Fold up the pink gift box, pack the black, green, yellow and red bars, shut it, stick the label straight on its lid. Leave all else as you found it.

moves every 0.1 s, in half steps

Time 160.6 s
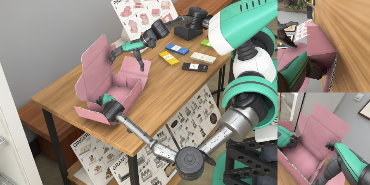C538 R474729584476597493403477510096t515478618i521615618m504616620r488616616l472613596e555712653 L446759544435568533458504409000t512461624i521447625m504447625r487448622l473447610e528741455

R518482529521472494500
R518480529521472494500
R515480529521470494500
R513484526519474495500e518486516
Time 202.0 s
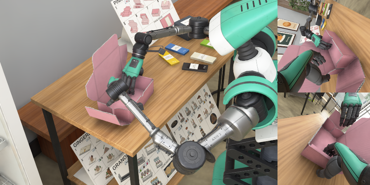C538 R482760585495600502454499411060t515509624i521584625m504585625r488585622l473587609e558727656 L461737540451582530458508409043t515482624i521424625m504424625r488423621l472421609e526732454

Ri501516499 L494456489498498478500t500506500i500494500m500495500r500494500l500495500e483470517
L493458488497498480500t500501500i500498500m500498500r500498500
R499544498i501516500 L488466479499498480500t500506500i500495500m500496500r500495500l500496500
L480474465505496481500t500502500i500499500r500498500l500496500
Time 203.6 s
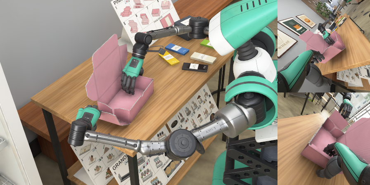C538 R482760585495600502454499411060t515509624i521584625m504584625r488585622l473587609e558727656 L444740505486589544473540412072t515496624i521409625m504409625r487409622l473407608e519726462

hold
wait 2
L492508499
L489510499
L489510499
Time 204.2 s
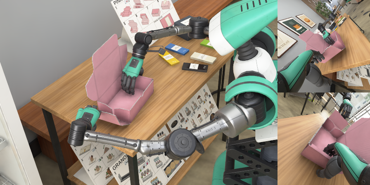C538 R482760585495600502454499411060t515509624i521584625m504585625r488585622l473587609e558727656 L444740504486589544473539412072t515496624i521409625m504409625r487409622l473407608e519726463

hold
hold
hold
L500510516t500498500i500502500m500501500r500502500l500503501
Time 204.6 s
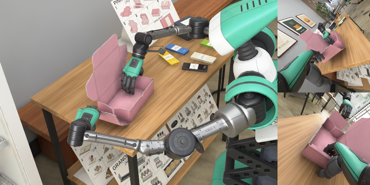C538 R482760585495600502454499411060t515509624i521584625m504585625r488585622l473587609e558727656 L443740505486589544473539412072t515496624i521409625m504409625r487409622l473407608e519726463

Ri500516500 L508514532502502499500t501492500i500505500m500502500r500503500
L515514547505504496500t500499500i500501500m500501500r500503500
L517512556507506497500t500492500i500505500m500503500r500503500l500502500
L517512560509508495500t500487499i500508500m500506500
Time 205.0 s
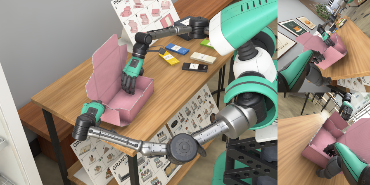C538 R482760585495600502454499411060t515509624i521583626m504584626r488585622l473587609e558727656 L448742515489587548471543415061t515489624i521414625m504412625r487413622l473412609e520731462

Ri501517498 L515510560509508495500t501482499i500510500m500507500r500504500l500504500
Ri501518498 L512504554506506498500t502478496i499513499m500509499
L512500547503506500500t500506500i499500500m500502500l500503500
L510498541503506500500t499513501i500495500m500502500r500503500l500503500e500502503
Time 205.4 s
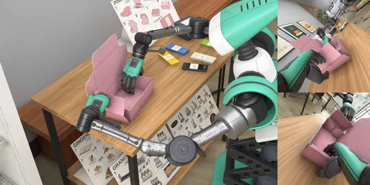C538 R482760585495600501454499411060t515509624i521584626m504584626r488585622l473587609e558727656 L452741525492586551467546417034t516472622i520426625m504420625r487416622l473415609e520734463

L508500539503506500500t499511502i501496501m500503501r500506500l500505500
Ri501518498 L505502532i501499501
L504504527501502502500t500498500i500502500m500502500r500502500
L503506523501502502500t500499500i500501500r500504500l500503500
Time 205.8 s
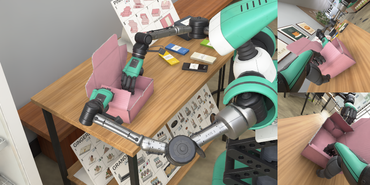C538 R482760585495600501454499411060t515509624i521584625m504584625r488585622l473587609e558727656 L455740533492585552464547419045t515483624i521423626m504423625r487422622l473420609e520735464

L503508523t500492499i500504499m500502499r500505500l500505500
L505516532501504502500t501482497i500509499m500505499
L507526538500506503500t501479496i500510499m500506499r500501500l500501500
L505540535491504507500t501489498m500505500
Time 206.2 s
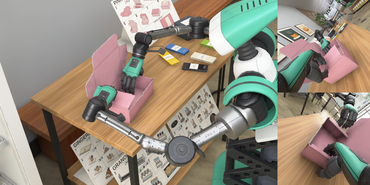C538 R482760585495600502454499411060t515509624i521584625m504584625r488585622l473587609e558727656 L458742540492585553461546420018t516465621i521435624m504428624r487426622l473424609e520737465

L502550524480502511500t499510503i500495502m500500501r500502500l500502500
L498550514472502512500t499515504m500500501
Ri501518499 L496546511469500512500t500510503i500497501m500502501r500503500l500503500
L493532501476498512500t500498500i500503500m500501500r500507500l500506500e501486494
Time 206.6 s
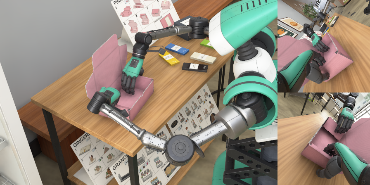C538 R482760586495600502454499411061t515509624i521584625m504585625r488585622l473587609e558727656 L459750542483592535457525414033t515478625i521428626m504429625r488429622l473427609e520736466

Ri501518499 L493526495485498507500t501491498i500506499m500501499e503490490
L492526493488498504500t501491498i500505499
L492528493487498503500t500493499i500506499m500501500r500502500l500503500
L493526495479502499500t500495499m500501500
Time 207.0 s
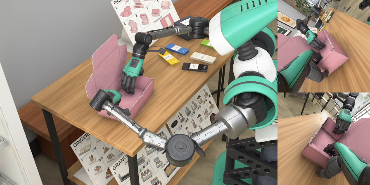C538 R482760586495600502454499411061t515509624i521585625m504585625r488585622l473587609e559727656 L458754541479594526457515411022t515468623i521431625m504430625r487434622l473433609e520735464

L496530495469506494500t500496499i500505499m500502500
L496530498464504490500t501495499i500507499m500502500r500502499l500501500
L496528498464502490500t501495499i500508499m500503500r500503499
L496520498477500493500t501494498i500508498l500501500
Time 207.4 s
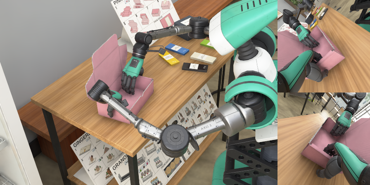C538 R482760586495600502454499411061t515509624i521585625m504585625r488585622l473587609e559727656 L459757541485599504454496411018t515466623i521433625m504432625r487435621l473434609e516731471

Rm500499499 Lt501493498i500508498m500503499r500501500l500502500
Lt501496499i500505499m500501500
Ri501517499 Lt501499500i500503500
Rm500500501 Lt501498500i500504499
Rm500501501 Lt502488496i500510498m500503499r501502500
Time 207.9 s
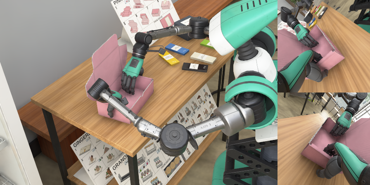C538 R482760586495600501454499411061t515509624i521585625m504584625r488585622l473587609e559727656 L459757541485599502455495411018t515466623i520433625m504433625r487435621l473436609e515730472

Lt502486496
Lt502485495i500511497m500504499r500503499l500501500
Lt502485495i500511497m501504499r500503499
Lt503484495i500512497m501505499l500501500
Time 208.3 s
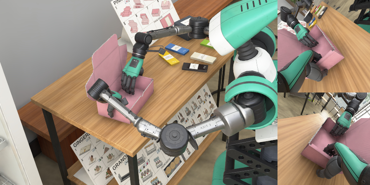C538 R482760586495600501454499411061t515509624i521584626m504585626r488585622l473587609e558727656 L459757540485599502455495411013t515463622i520435625m504435624r488436621l473436609e516730472

Lt503483494i500513497l500501500
L495510497503500495500t503482493i500513496m500505498l500501500
L493510495511500491500t503480492i500514495m500506498r500503499l500502500
L492510493515502490500
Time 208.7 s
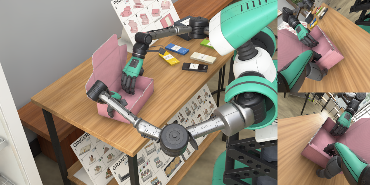C538 R482760586495600501454499411061t515509624i521584626m504585626r488585622l473587609e558727656 L459758540487599506455499411011t515462622i521436625m504436624r488437621l473438609e516731472

L492508493515502490500t504479491i499515495m500506498
Ri501518498 L492508493515500490500
L492506493515500490500t504479491i499517494m500507497r500504499l500502500
R498546497 L492506493517500492500
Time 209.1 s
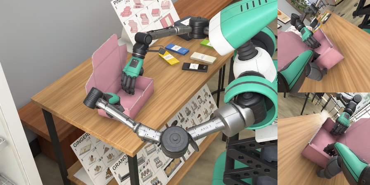C538 R482760586495600501454499411061t515509624i521585625m504585625r488585622l473587609e559727656 L459758539493598516454511412009t515460622i520437625m504436625r487436621l472437609e516733472

L492506493517498492500t504478490i500518494m500508497r501505499
Ri501511499 L493506495517498492500t504477489i500518493r501505498l501504499
R501544502i500502500 L493504495515498493500
Ri500494501 Li499518493m501508497r500506498l501506499
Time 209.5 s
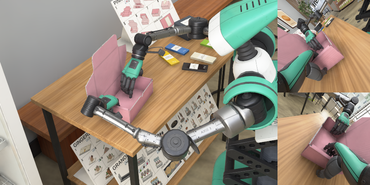C538 R481761584495600502454500411070t515508624i522603624m504583623r488585622l473587609e558727656 L458758538498596527455523414006t515459621i522438625m504437625r488436622l473435610e517735471

R501544504i500490501m500502503 L494502499506498498500
R502546506t501502500i499486502m500502504 L494502499
R502546506i499483502 L494502499502498499500
Rt501503500i499480502m501504504
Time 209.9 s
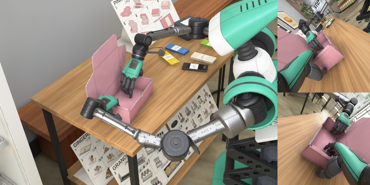C538 R481761584494600502454499411069t515507624i522601623m504582623r488585622l473587609e558727655 L458758538498596528455525414006t515458621i522438625m505437625r487436622l473435610e517735471

R503548507t501503500i499478502m501505505
Ri499476502m501506505 L494500499507498497500t504479491m500508496r501507498l501507498
Rt501503500i499474501m501507505 L494500499511496494500
Rt500501500i499474500m501508504 L493498498513496494500
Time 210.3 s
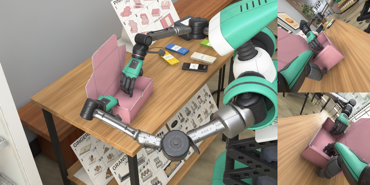C538 R481760584493600501454498411062t515510624i521594625m504581625r488585622l473587609e558727656 L458758538500595531456528415006t516459621i522438625m505437625r488437622l473435610e517736471

Rt500499500i500475499m501509504 L493496498513496494500
Ri500475499m501510504 L493496498513494494500
Ri500476498m501511503 L492496496515494493500
Ri500478498 L492496496t505477489m500506497l500506498e505502491
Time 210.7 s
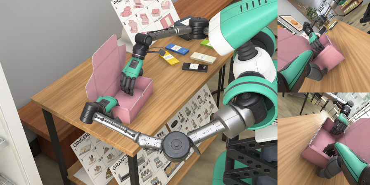C538 R481760584493600501453498412059t515510624i521585625m504581626r488585622l473587609e558727656 L459758539502593537458534416007t515461622i522439625m504438624r488437622l473434610e518737471

Ri500479498m500512502 Le504498489
L492496496509496498500
Ri500485499m500512502
Rm500513502 Ll500505499
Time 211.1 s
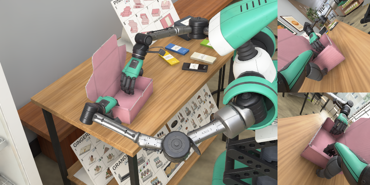C538 R481760584494600501453498412056t515509624i520578625m504582625r488585622l473587609e558727656 L459757539502593537458535416007t516461622i522439625m504438624r488437622l473434609e518737470

Ri501489500
R502550506i501491500m500513502
Ri501492501m500514502
Ri501493501 L496504501500500500500
Ri501494501
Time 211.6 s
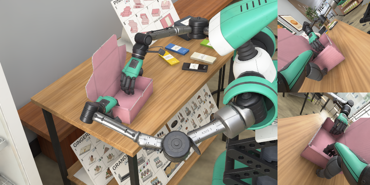C538 R481760584494600501453498412058t515509624i521578625m504586626r488585622l473587609e558727656 L459758539501594535457532415006t516460622i522440625m504438624r488437622l473434609e517736470

Ri501496501
Ri501497501 L494504499
Ri501499500 L496504501500500500500
Ri501500500m499508500
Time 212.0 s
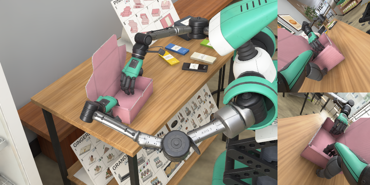C538 R481760585494600501453498412059t515509624i521578625m504588626r488585622l473587609e558727656 L459758539501594534457531415006t516460622i522440625m504438624r488438622l473435609e517736471

Ri501501501m499506500 Lt505478490r500507498l501505499
Ri501502501
Ri501503502m499504501
R504550505i501504502m500503501 L494502499506498498500
Ri501506502m500502501 L493498498509494498500
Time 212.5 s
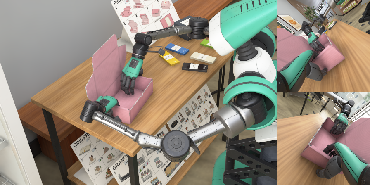C538 R481760585494600501453498412060t515509624i521579625m504590626r488585622l473587609e558727656 L459758539501594535457532416006t516461622i522440625m504438624r487438622l474435609e517736471

Ri501507501m500500501 L495496497t505481492i498513494m500504498r501507497l500504499
R502550503i501507501m500499500 L496496498503496500500t505484494i498511495l500504499
R502548503i501508501m500498500 L494496499500496503500t502492497i499505498m500502499r500503499l500502500
Ri501509501m500496500 L496496501498496504500t500500499i501500500m500499500r500499500l501500500
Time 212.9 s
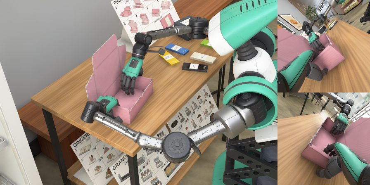C538 R481760585495600501453498412061t515509624i521580625m504590626r488585622l473587609e558727656 L459757539500594535458532415007t516461622i521440624m504438624r488438622l473434609e518736469

Ri502510501m500495500 L497496500498496504500t500501500i501499500m500499500r500499500l500499500
Ri502511500m500494499 L496498498497498502500t500499500
Ri502512500m500494499 L494502499490498503500t500499500i501500500m500499500r500499500l500499500
L497504502481498508500l500499500
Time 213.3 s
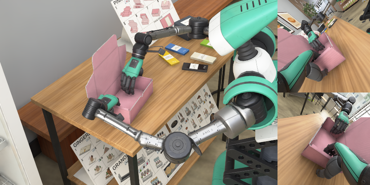C538 R481760585495600502453499412059t515509624i521581625m504585625r488585622l473587609e558727656 L459756539497595530459526413012t515464623i522437625m504436625r488435623l474433609e518735468

Ri502512501 L498504504473498511500t500500499r500500499
Ri502513501 L497506505469500509500i499501499m500500499l500501500
Rm500501500 L498506507469500509500l500501500
Ri502514501 L498506507469500509500
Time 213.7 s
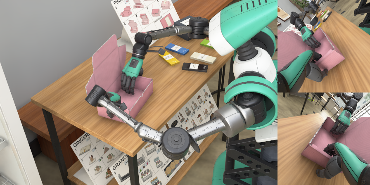C538 R481760585495600502453499412058t515509624i521582625m504583625r488585622l473587609e558727656 L459756539488599509458504409013t515464622i522436625m504435624r488435622l474433609e517731470

L497506505478500507500t500507502i498498500m500500501l499500500
Ri502515500 L494506502490500503500t500503501i499500500m500499501r500503500l499504500
Lt500497500i499503500
Ri502515500 Lt501489498i500506499m500502500r500503500
